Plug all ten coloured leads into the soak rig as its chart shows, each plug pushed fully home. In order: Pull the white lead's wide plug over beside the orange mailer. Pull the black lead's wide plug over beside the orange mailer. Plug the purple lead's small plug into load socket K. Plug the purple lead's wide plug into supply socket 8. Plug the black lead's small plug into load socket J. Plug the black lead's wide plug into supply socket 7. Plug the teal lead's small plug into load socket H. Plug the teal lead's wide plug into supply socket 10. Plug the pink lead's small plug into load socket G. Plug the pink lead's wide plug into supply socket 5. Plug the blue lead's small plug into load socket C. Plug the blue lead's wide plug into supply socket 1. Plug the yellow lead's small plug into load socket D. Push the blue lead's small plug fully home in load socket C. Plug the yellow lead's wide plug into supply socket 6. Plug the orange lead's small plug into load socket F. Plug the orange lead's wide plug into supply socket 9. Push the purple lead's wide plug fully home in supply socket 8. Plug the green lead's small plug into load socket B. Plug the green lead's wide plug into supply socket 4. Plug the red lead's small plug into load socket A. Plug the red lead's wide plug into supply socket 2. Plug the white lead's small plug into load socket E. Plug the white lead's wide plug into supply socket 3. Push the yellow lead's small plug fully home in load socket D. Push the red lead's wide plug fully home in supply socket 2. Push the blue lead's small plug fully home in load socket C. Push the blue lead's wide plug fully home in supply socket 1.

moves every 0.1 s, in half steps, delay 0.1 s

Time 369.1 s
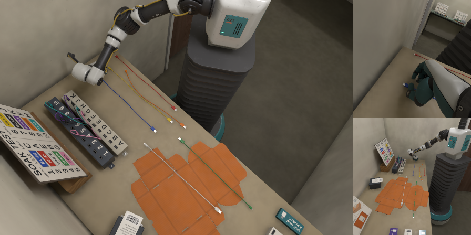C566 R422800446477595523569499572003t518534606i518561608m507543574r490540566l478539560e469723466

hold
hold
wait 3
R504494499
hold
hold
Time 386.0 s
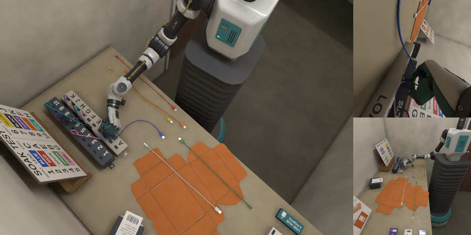C566 R442790351434537434569494428000t516538607i519552609m507545563r490543557l478541551e508750457

hold
hold
hold
R500510504
R501516507t501510495i500489493
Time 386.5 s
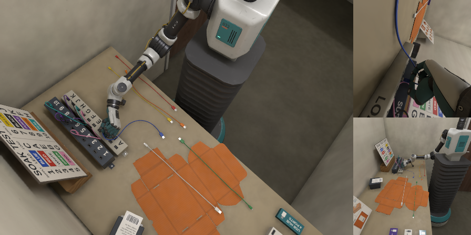C566 R443790351434537434569494428000t517538606i521553609m507545563r490543556l478541551e507750457

R502520510t502512493i501487491
R502524510
R503524508
R503526508
R501524507
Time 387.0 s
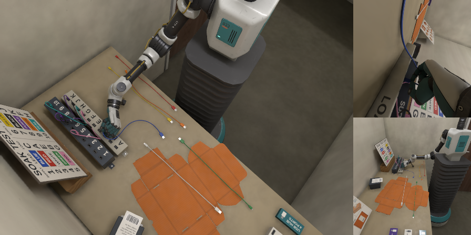C566 R443792352434536434569494428000t516539606i519553609m507545563r490543556l478541551e507750457

R501526507
hold
R501526507
hold
hold
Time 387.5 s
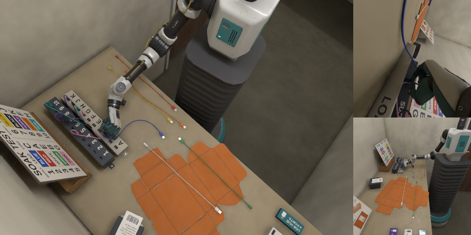C566 R443792352434535434569494428000t516539606i519553609m507545563r490543556l478541551e507750457

R501520507503500499500
R502512505500502500500
R502506505
R503500503i503487492
R501498503t503507496i502492494m500500502r500499502l500500501
Rt502500499i501501497m500497504r500499504l501498505
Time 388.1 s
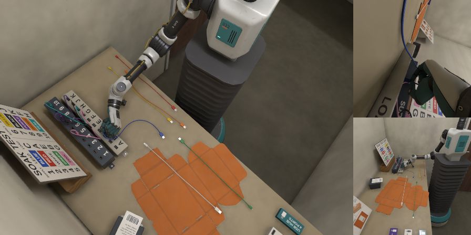C566 R443792352434535434569493428000t516539606i519553609m507545563r490543556l478541551e507750458

Rt501494500i499507499m499497508r500498508
Rt501493501i499508499m499499508l501498507
Ri498507500r500499505
Ri499505500m500501502l500500503
Rt500499500i500501500m500501502r500500502
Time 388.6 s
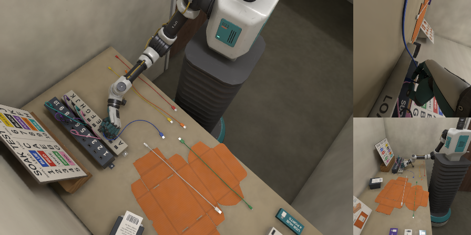C566 R442792352434536434568493427003t518533606i518561608m506542572r490541564l479539559e508750458

R503494499
R507490503i500498500
R511486509
R521478518
R526466525
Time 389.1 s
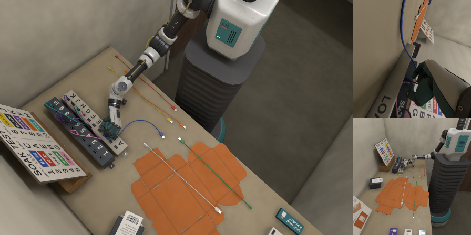C566 R443791353434536434568493427005t518532606i518562608m506543574r490540566l479539560e508750459

R531452529t500503499i500498499m500500499r500500499l500500499
R533444530501500498500t500501500i500499500m500501500r500499500l500500499
R532448527504504491500t500503499i500497499m500500499r500500499
R532460522505508485500t500505498i501495498m500500497r500500497l500500498
R527474518503512477500t500506497i501494497l501500497
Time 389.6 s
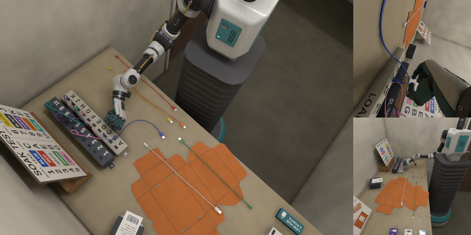C566 R450782359434538435568493427003t518534606i518560607m506544573r490540566l479539559e513752470

R525484517505516474500t500498501i500502501m500500502r500500501l500500501
R521486518504520471500i499504502m500500502
R518488519505522469500m500500502l500500502
R516486518502524470500m500501501l500500501
R514486519502526470500
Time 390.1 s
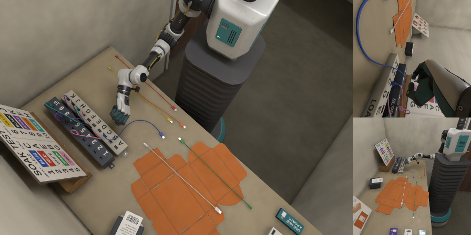C566 R455778364436553445555482419003t518534606i518560608m506543573r490540566l479539559e519753473

R512484518499528471500m500500501
R512482518499530471500
R511480520497530472500
R509478519494530473500
R508474521493530475500
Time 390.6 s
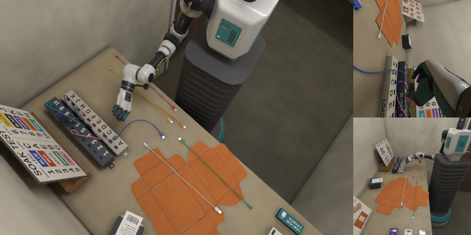C566 R458776370440568459531472409004t518533606i518561608m506543574r490540566l478539560e526755473

R506474520493530477500
R505482513496522485500
hold
hold
hold
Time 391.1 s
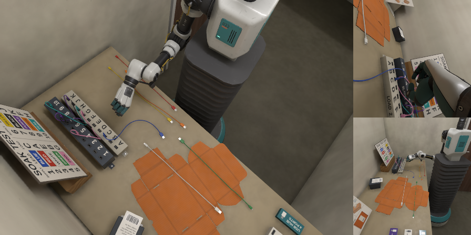C566 R459772374444575466508465407004t518533606i518561608m506543574r490540566l478539560e531755474

R501498498
hold
hold
R502498496
hold
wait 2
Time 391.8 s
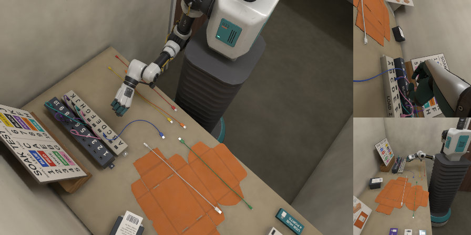C566 R459772374443575467508465407004t518533606i518561608m506543574r490540566l478539560e531755473

hold
B500507500
B501518500
B501532499
B502544499
B502554499
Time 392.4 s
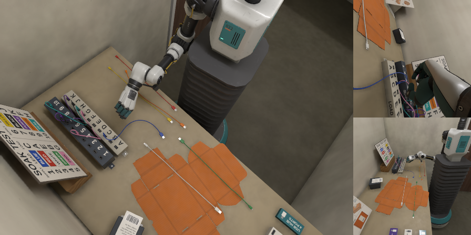C566 R465772369444575467508465407004t518533606i518561608m506543574r490540566l478539560e537755469

B503561499
B503563499
B503562499
B502559499
B502552499
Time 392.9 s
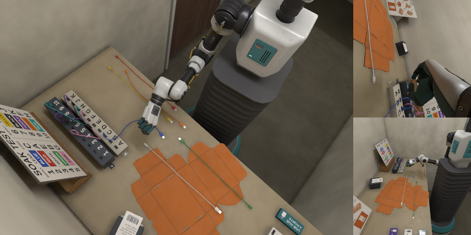C566 R491772351443575467508465407004t518533606i518561608m506543574r490540566l478539560e561755452

B501542499
B501530499
B500517500
hold
hold
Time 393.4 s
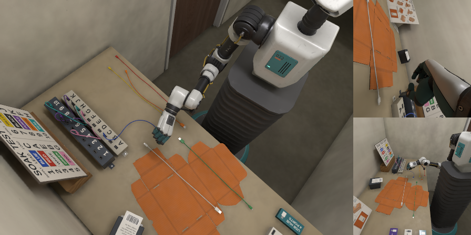C566 R506771342443575467508465407004t518533606i518561608m506543574r490540566l478539560e577755442

hold
hold
hold
hold
hold
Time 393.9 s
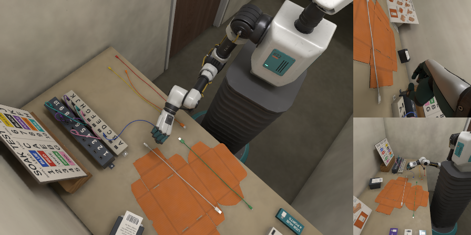C566 R505772343443575467508465407004t518533606i518561608m506543574r490540566l478539560e577755442

hold
hold
hold
hold
R506508507501506487500
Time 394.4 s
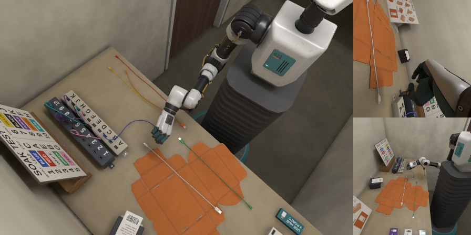C566 R504772343443575467508465407004t518533606i518561608m506543574r490540566l478539560e577755442

R507518514501514472500
R508524521500518463500
R508524521499520462500
R508524523500520463500
R508524523500522463500
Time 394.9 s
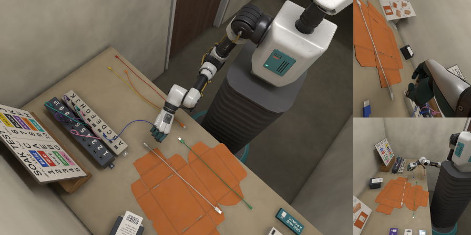C566 R506777347458587472489465407004t518533606i518561608m506543574r490540566l478539560e576755444

R506522522500524463500
R507520520500524465500
R506518522502526466500
R506518522502526466500
R505516524501528468500
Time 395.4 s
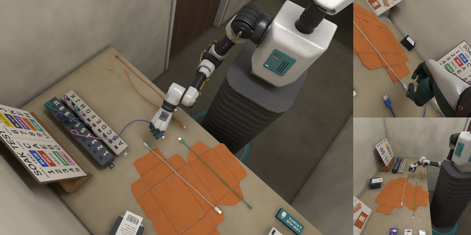C566 R508783353480596479462472412004t518533606i518561608m506543574r490540566l478539560e574754447

R503516523501528468500
R503514523502530470500
R503514523502530470500
R503516523502532470500
R501520524502532470500
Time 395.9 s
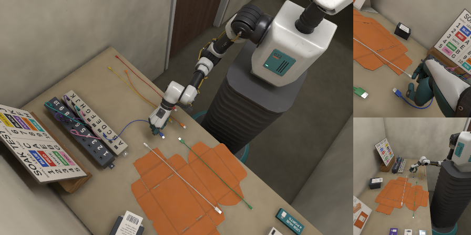C566 R510787358500598481437486424004t518533606i518561608m506543574r490540566l478539560e572753450

R499530523503532473500
R500540522501530477500
R501554513502520486500
R502556505501510494500
R503540499501502498500
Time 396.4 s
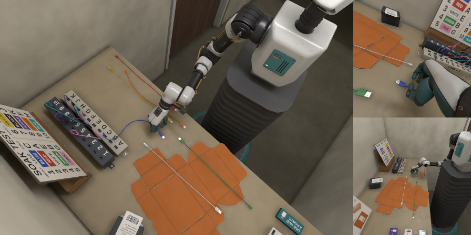C566 R510796363514597481420500439004t518533606i518561608m506543574r490540566l478539560e571752452

R503516499
hold
hold
hold
R502506496
R502514494500502500500
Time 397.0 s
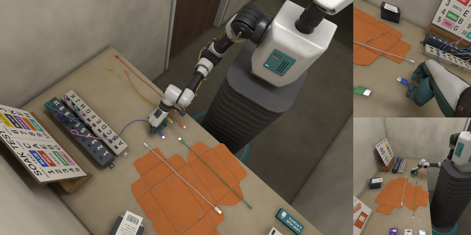C566 R510800363515597481420500440004t518533606i518561608m506543574r490540566l478539560e573753450

R502520494
R502520494500504500500
R502520496
R501518498
R501516498
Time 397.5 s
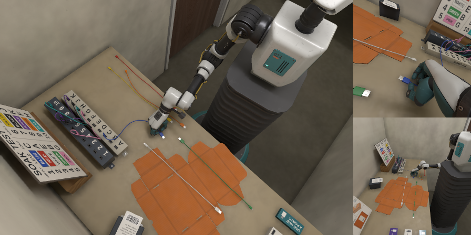C566 R510805363515597480419500441004t518533606i518561608m506543574r490540566l478539560e575754448

R503512499
R503510499
R500508500
R500506500
R502506501502500501500
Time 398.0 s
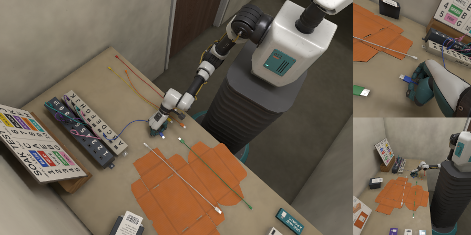C566 R510808363514597480419500441003t518534606i518561607m506543574r490540566l478539560e575754447

Rt499500501
Rt499504501i500496501
hold
Ri500495500
R502506501i501495500
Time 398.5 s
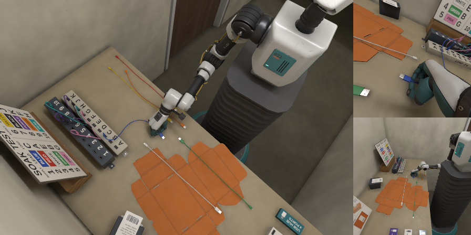C566 R510807363514597480419499441000t518537606i518558608m506543574r490540566l478539560e576754447

Rt500501500i501495500
Ri501495500
Rt500499500i499500500
Rt500501499i500498499
Rt500503499i500496498m500500497r500500498l501500498
Rr500500497
